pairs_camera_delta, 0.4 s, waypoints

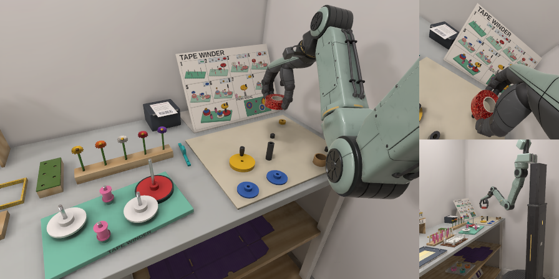R 213 -129 766, 0 84 55, -36 -51 78, 65, tips 19 15 149, 31 99 150, 8 100 150, -14 49 75. Base. Camera 483, 0 -84 -54

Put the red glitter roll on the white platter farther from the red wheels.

position x=-84 y=+31 z=-46 rotation rx=-0.7 ry=-4.7 rz=-3.0 grip=-4 thumb thumb_x=+0 thumb_y=+3 thumb_z=+0 index index_x=+0 index_y=-2 index_z=+0 middle middle_x=+0 middle_y=-2 middle_z=+0 ring ring_x=+0 ring_y=+0 ring_z=+0 | base forward=+0 left=+0 turn_left=+0.0
